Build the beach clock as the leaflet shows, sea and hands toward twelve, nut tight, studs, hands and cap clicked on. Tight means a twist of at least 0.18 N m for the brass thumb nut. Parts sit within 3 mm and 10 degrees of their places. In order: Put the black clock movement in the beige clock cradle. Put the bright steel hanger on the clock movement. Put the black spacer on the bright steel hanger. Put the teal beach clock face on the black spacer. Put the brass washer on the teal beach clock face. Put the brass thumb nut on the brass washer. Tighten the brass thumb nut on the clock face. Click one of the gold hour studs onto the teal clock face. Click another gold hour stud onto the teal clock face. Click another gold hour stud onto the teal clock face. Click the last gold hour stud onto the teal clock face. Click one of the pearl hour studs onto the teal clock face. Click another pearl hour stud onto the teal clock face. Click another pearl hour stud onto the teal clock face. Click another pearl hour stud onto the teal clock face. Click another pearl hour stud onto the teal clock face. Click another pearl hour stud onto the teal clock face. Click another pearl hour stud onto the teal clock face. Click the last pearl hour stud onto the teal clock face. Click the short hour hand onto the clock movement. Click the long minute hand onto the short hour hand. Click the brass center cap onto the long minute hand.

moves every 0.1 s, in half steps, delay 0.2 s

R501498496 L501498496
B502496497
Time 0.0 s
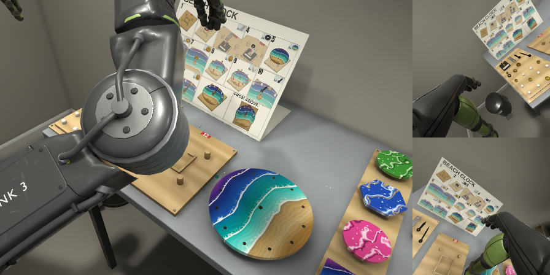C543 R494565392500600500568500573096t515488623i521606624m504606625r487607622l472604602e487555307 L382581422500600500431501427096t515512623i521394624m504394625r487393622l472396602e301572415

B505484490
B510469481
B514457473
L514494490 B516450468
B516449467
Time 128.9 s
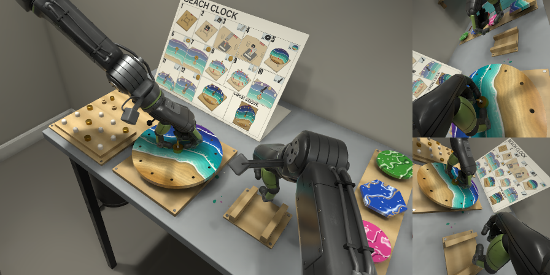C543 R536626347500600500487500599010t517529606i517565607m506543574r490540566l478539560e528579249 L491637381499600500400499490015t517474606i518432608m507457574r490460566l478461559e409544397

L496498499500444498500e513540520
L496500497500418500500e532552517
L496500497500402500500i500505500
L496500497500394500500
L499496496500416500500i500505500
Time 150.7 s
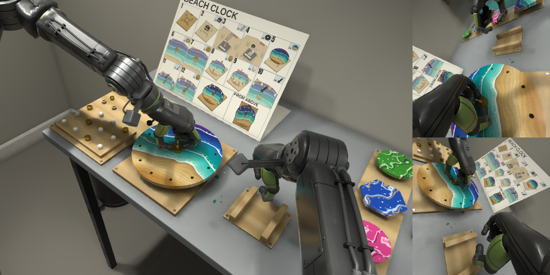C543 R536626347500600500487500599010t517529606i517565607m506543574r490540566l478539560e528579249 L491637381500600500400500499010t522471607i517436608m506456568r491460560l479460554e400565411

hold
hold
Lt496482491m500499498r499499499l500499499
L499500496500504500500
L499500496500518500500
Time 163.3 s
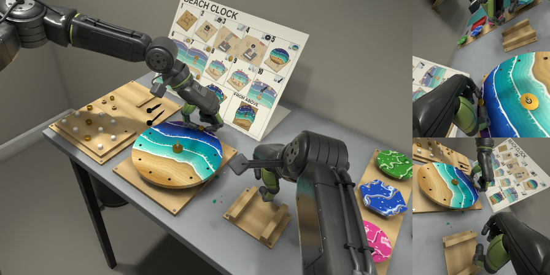C543 R536626347500600500487500599010t517529606i517565607m506543574r490540566l478539560e528579249 L505636400500600500401500517010t518471606i518435608m506456569r490459561l478460555e408574410

L428486494l500500502
L408494493r500500502e416488517
L400496492l500500501e413490512
L400498492r500499501
L400500492500498502500r500499501
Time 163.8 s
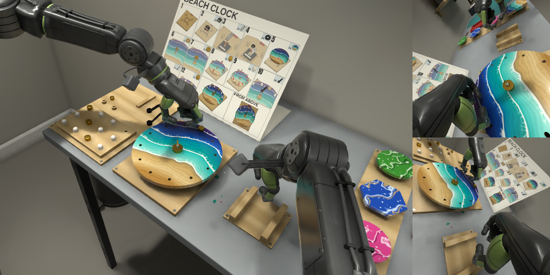C543 R536626347500600500487500599010t517529606i517565607m506543574r490540566l478539560e528579249 L486632398500600501401500517010t517471606i518435608m506457574r490461565l478461559e389571414

L400500492
L400498492
L398498491
L398498491
L400498492
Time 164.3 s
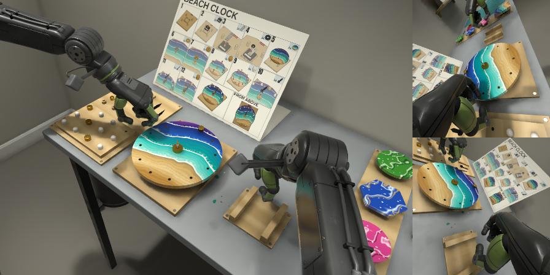C543 R536626347500600500487500599010t517529606i517565607m506543574r490540566l478539560e528579249 L459632396500600501401500516010t517471606i518435608m506457574r490460566l479461560e362576413

L402498492500500502500
L412502494
L426508494
L456518495
L484524497
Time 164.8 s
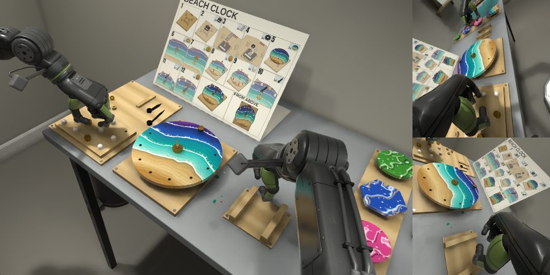C543 R536626347500600500487500599010t517529606i517565607m506543574r490540566l478539560e528579249 L435633394501600501401500515010t517471606i518435608m506457574r490460566l479461560e336588402

L498516500
hold
L498498498
hold
hold
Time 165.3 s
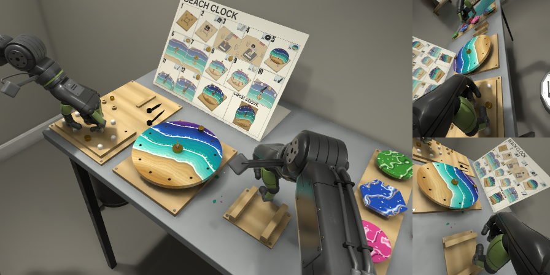C543 R536626347500600500487500599010t517529606i517565607m506543574r490540566l478539560e528579249 L433637394500600500401500516010t517471606i518435608m506457574r490460566l479461560e335589400

hold
L500508498
L500518498
L498522498
L498522498
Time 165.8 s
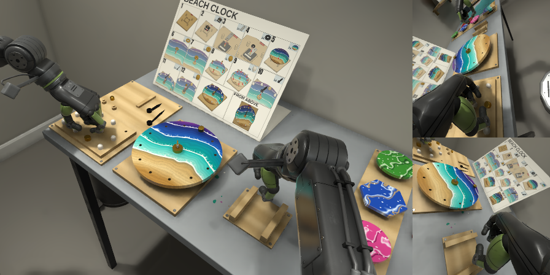C543 R536626347500600500487500599010t517529606i517565607m506543574r490540566l478539560e528579249 L433639394500600500401500516010t517471606i518435608m506457574r490460566l479461560e335589400

L498520498
L498516498
L500508498
hold
hold
